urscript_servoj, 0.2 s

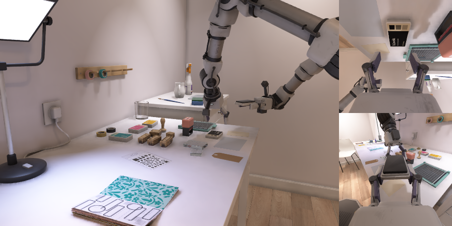R joints 95 -14 55 94 -88 40, 620 113 873, -17 98 0, 98 17 0, 54. L joints 127 19 102 56 -19 -121, 605 278 821, 31 -38 -87, 78 63 0, 74. Torso joints 584. Camera -346 873 1090, 91 -36 -21, -37 -93 0
servoj([1.6550, -0.2523, 0.9518, 1.6420, -1.5369, 0.6933]) # right
rq_move(112) # right
servoj([2.2151, 0.3311, 1.7860, 0.9823, -0.3301, -2.1048]) # left
rq_move(60) # left
set_torso([0.584])

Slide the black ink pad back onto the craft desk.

servoj([1.6546, -0.2521, 0.9510, 1.6423, -1.5358, 0.6941]) # right
rq_move(137) # right
servoj([2.2885, 0.2907, 1.7569, 0.7237, -0.4684, -1.9522]) # left
